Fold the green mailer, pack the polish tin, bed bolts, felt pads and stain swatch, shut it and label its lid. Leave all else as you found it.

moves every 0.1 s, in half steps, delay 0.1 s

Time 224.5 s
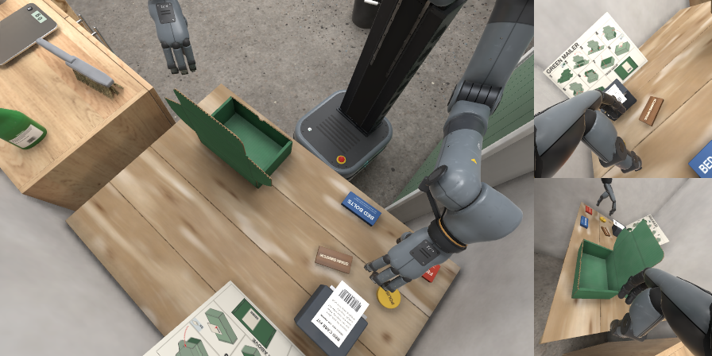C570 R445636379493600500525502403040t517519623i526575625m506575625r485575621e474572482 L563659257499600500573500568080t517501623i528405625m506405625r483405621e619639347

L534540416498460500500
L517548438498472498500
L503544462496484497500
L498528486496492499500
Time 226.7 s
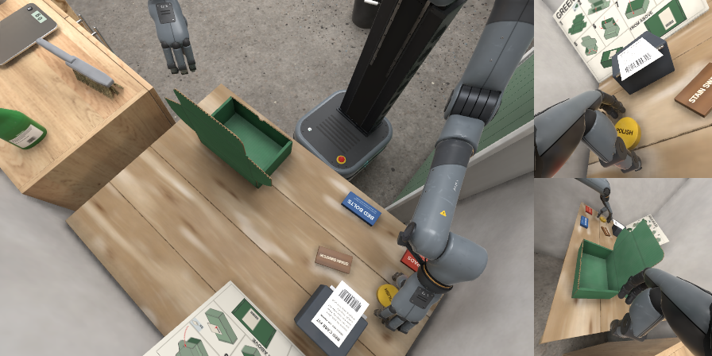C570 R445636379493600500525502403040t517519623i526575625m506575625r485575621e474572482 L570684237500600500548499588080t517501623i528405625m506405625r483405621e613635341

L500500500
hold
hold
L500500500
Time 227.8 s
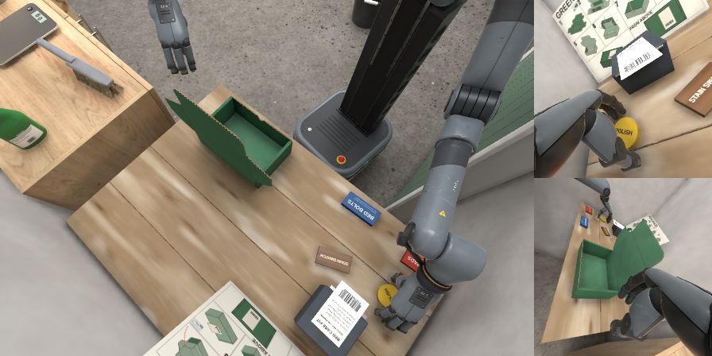C570 R445636379493600500525502403040t517519623i526575625m506575625r485575621e474572482 L570684237500600500548500588072t517497624i528410625m506409625r483408621e613635341

Lt500495500i499505500m500505500r500504500
Lt500495500i499505500m500505500r500505500
Lt500495500i499505500m500505500r500505500
Lt500495500i500505500m500505500r500505500
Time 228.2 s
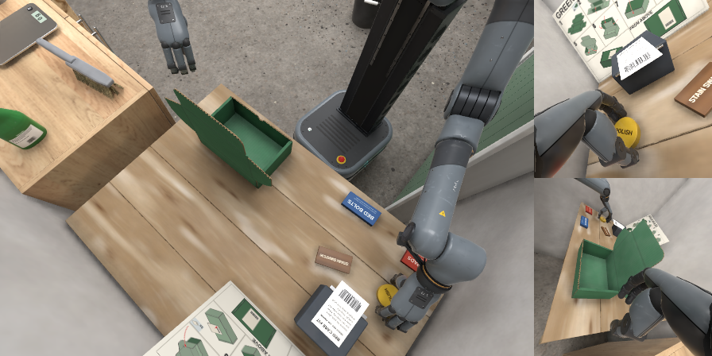C570 R445636379493600500525502403040t517519623i526575625m506575625r485575621e474572482 L570684237500600500548500588061t517492624i527416625m506414625r484413621e613635341

Lt500496500i500505500m500505500r500505500
Lt500496500i500505500m500505500r500505500
Lt500501500i500500501m500505500r500505500
Li500499500m500505500r500505500
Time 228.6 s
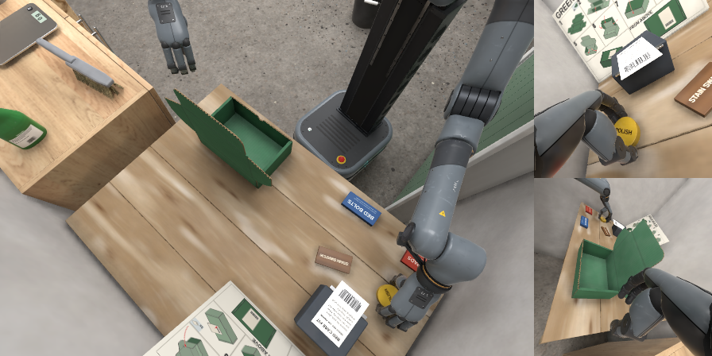C570 R445636379493600500525502403040t517519623i526575625m506575625r485575621e474572482 L570684237500600500548500588052t517488624i526421625m506419625r484419621e613635341

Lt500496500i500502500m500501500r501506500
Lt501486499i499507499m500501499
Lt501478497i499511498m500502499
Lt501479497i499511498m500505499
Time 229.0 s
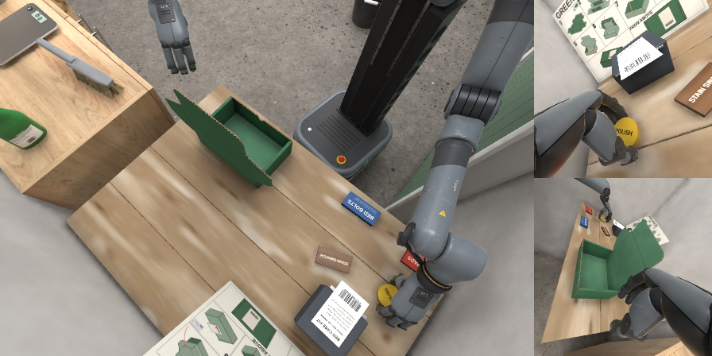C570 R445636379493600500525502403040t517519623i526575625m506575625r485575621e474572482 L570684237500600500548500588050t517487624i526421625m506420625r485426621e613635341

Lt502480497i499513498m500508499r500502500
hold
hold
L503454505
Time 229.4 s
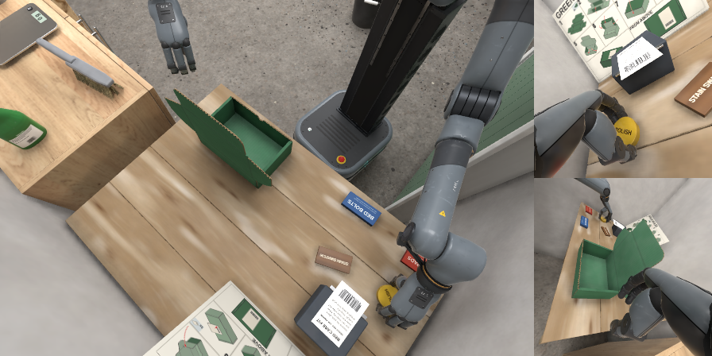C570 R445636379493600500525502403040t517519623i526575625m506575625r485575621e474572482 L570684237500600500548500588049t516486623i526422625m506421625r485428621e613635341

L507410511
L503392525498506500500
L492406541500514500500
L473432563502526500500
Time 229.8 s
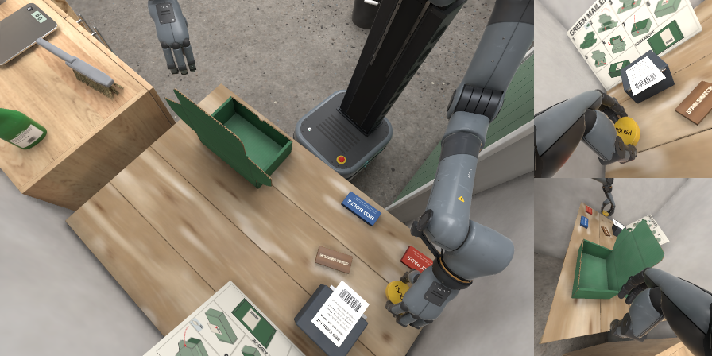C570 R445636379493600500525502403040t517519623i526575625m506575625r485575621e474572482 L570667241500600499551501586049t516486623i526422625m506421625r485428621e615636342

L458462581502538500500
L450484592502544500500
L448492596502546500500
L448494598502546500500
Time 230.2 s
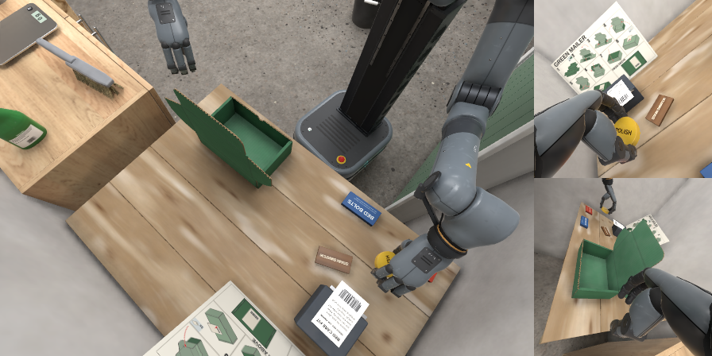C570 R445636379493600500525502403040t517519623i526575625m506575625r485575621e474572482 L561659258500600499573500569049t516486623i526422625m506421625r485428621e618639347

L448494598500546500500
L446494597500546500500
L446496597502546500500
L446496595502546500500
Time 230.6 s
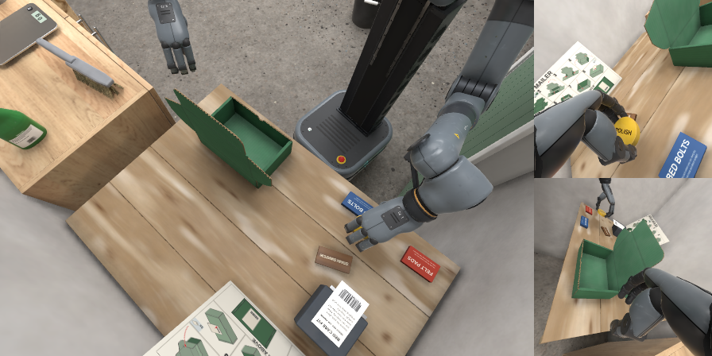C570 R445636379493600500525502403040t517519623i526575625m506575625r485575621e474572482 L550658279500600499591501541049t516486623i526422625m506421625r485428621e621642354

L444496593502544500500e490506515
L437496590502542500500e480504511
L429496585502536500500
L421496576502530500500t504480497
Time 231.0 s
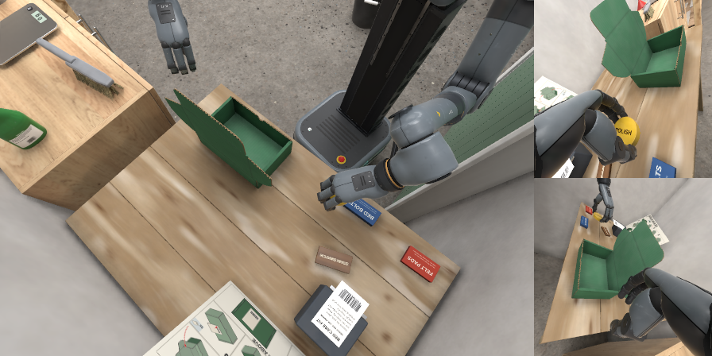C570 R445636379493600500525502403040t517519623i526575625m506575625r485575621e474572482 L537657299500600499599500510049t516486623i526422625m506421625r485428621e619643357

L415498569502524500500
L412500564500522500500
L410500564500520500500e456490484
L410498562500520500500e459484476
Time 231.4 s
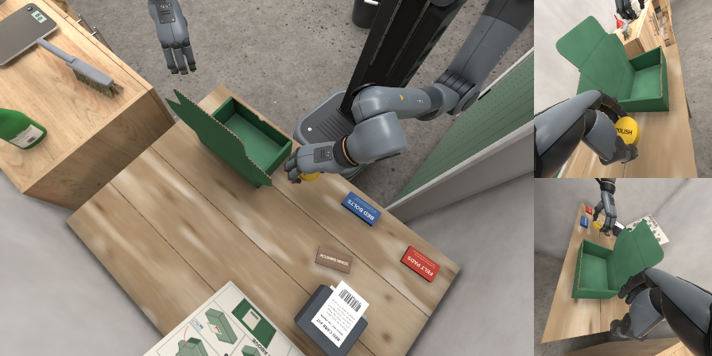C570 R445636379493600500525502403040t517519623i526575625m506575625r485575621e474572482 L519657314500600499600500492049t518486624i526422625m506421625r485428621e611643356

L412500562500520500500e452484481
L413500560502520502500e452480479
L412504562502520502500e453476475
L422526553500518502500t501479497e458480484
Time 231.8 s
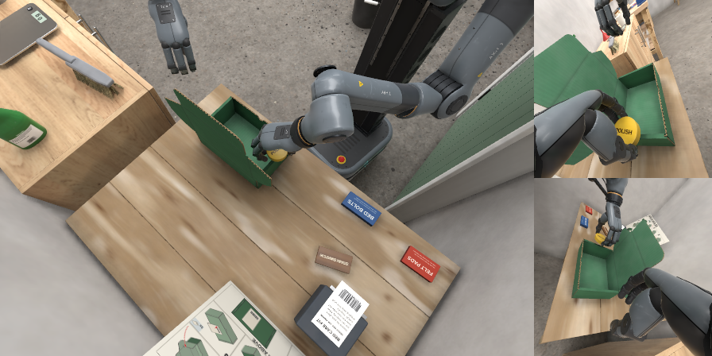C570 R445636379493600500525502403040t517519623i526575625m506575625r485575621e474572482 L499657327500600500597500477049t518486624i526422625m506421625r485428621e601639351

L435554545500514502500e470482486
L462580527500508502500e491494495
L487594508
L500586502
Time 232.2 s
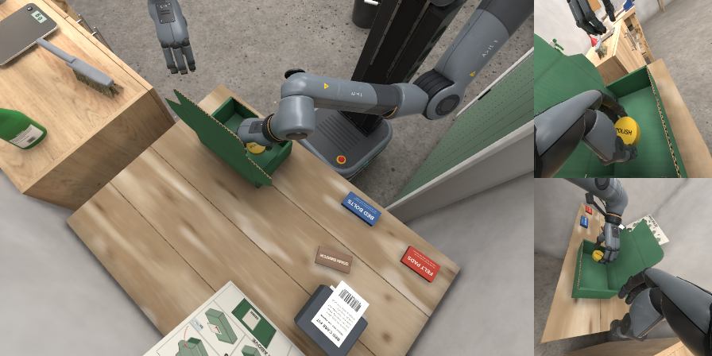C570 R444636379493600500525502403040t517519623i526575625m506575625r485575621e474572482 L488670336501600499595499468048t517486624i526422625m506421625r485428621e594635348

L504562501
L502532498
hold
L500502500
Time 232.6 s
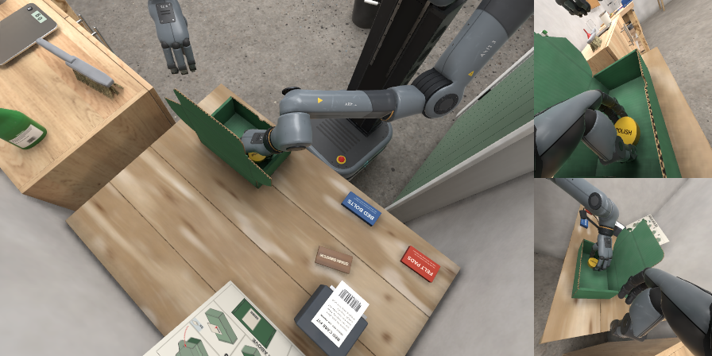C570 R445636379493600500525502403040t517519623i526575625m506575625r485575621e474572482 L488682335500600499595500468048t517486624i526422625m506421625r485428621e595637350

L502500500
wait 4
L500498500
hold
hold
hold
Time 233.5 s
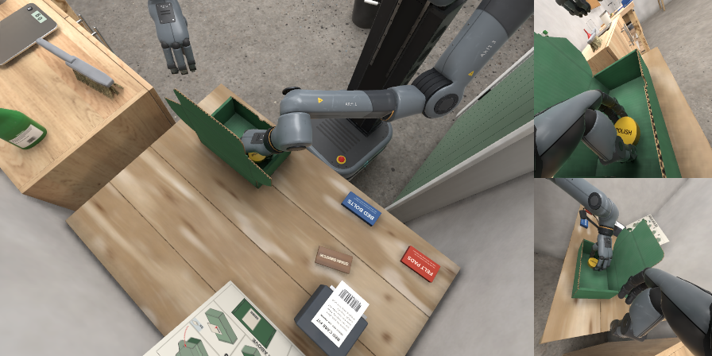C570 R445636379493600500525502403040t517519623i526575625m506575625r485575621e474572482 L488681336500600499595500468048t517486624i526422625m506421625r485428621e595637350

L502502500
L502506500
L500510500
L500510500
L500510500
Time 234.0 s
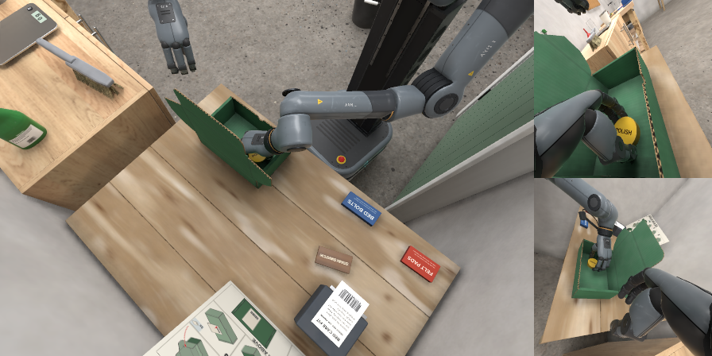C570 R445636379493600500525502403040t517519623i526575625m506575625r485575621e474572482 L488683335500600499595500468048t517486624i526422625m506421625r485428621e595637350

L500512500
L500498500
hold
hold
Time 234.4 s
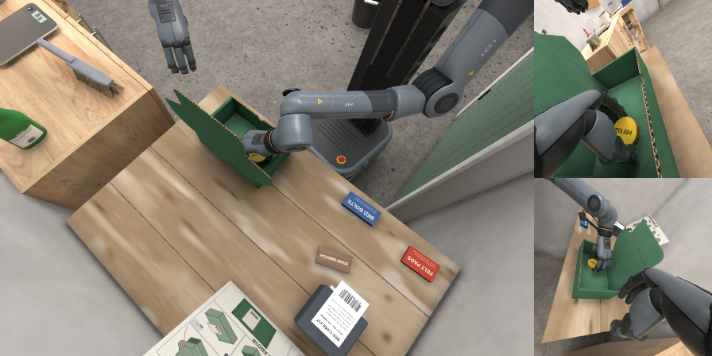C570 R445636379493600500525502403040t517519623i526575625m506575625r485575621e474572482 L488683336500600499595500468048t516486624i526422625m506421625r485428621e595637350

hold
L502500500
hold
Lt502488499i499507499m500505499
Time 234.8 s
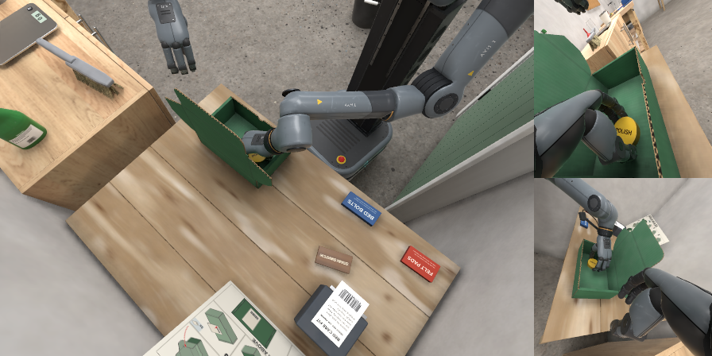C570 R445636379493600500525502403040t517519623i526575625m506575625r485575621e474572482 L488683335500600499595500468048t516486624i526422625m506421625r485428621e595637350

Lt500498500i500501500m500501500
Lt500501500i500499500m500499500r500499500
Lt500501500i500498500m500498500r500498500
Lt500502500i500498500m500498500r500497500
Lt500502500i500498500m500497500r500497500
Lt500507500i501493500m500492500r499490500
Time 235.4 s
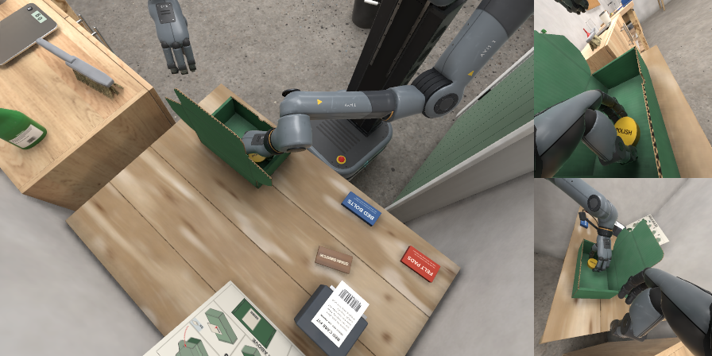C570 R445636379493600500525502403040t517519623i526575625m506575625r485575621e474572482 L488683335500600499595500468054t516489624i527419625m506419625r485426621e595637350

Lm500490500r499487500
Lt500504500m500491500
Lm500494499
Li500499500
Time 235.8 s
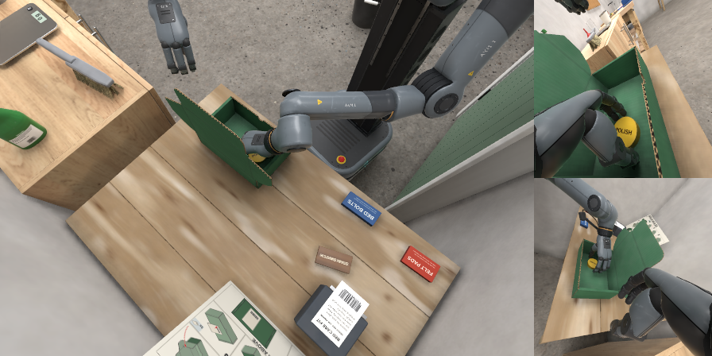C570 R445636379493600500525502403040t517519623i526575625m506575625r485575621e474572482 L488683335500600499595500468067t516495624i527413625m506409625r484413621e595637350

Lm500501500
Lm500504500
hold
Lm500503500
